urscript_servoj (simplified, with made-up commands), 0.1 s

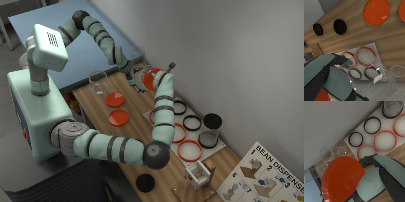R joints 86 76 -54 110 -89 72 -64, 515 -107 301, 5 96 -26, 31 -27 -91, 81, tips 14 -17 100, 18 95 100, 3 95 102. L joints 115 43 -81 111 100 -79 -25, 501 -21 245, 83 12 -54, 35 64 68, 81, tips 13 11 103, 18 -93 101, 4 -93 103. Torso joints 191. Base. Camera 7 -872 1173, 37 57 -74, 84 -54 0
right: servoj([1.5066, 1.3193, -0.9502, 1.9257, -1.5555, 1.2542, -1.1109])
right: rq_move(0)
right: set_thumb([0.014, -0.017, 0.100])
right: set_index([0.018, 0.095, 0.100])
right: set_middle([0.003, 0.095, 0.102])
left: servoj([2.0064, 0.7555, -1.4057, 1.9434, 1.7512, -1.3864, -0.4399])
left: rq_move(0)
left: set_thumb([0.013, 0.011, 0.103])
left: set_index([0.018, -0.093, 0.101])
left: set_middle([0.004, -0.093, 0.103])
set_torso([0.191])
set_base([0.000, 0.000, 0.0000])

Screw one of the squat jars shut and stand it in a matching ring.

right: servoj([1.5754, 1.3211, -1.0083, 1.9479, -1.6980, 1.2892, -1.2636])
right: set_thumb([0.014, 0.019, 0.104])
right: set_index([0.016, 0.065, 0.105])
right: set_middle([0.005, 0.075, 0.104])
left: servoj([1.9957, 0.7589, -1.3876, 1.9544, 1.7621, -1.3945, -0.6172])
left: rq_move(13)
left: set_thumb([0.011, -0.021, 0.104])
left: set_index([0.017, -0.059, 0.105])
left: set_middle([0.005, -0.071, 0.105])
set_base([0.000, 0.000, -0.0001])
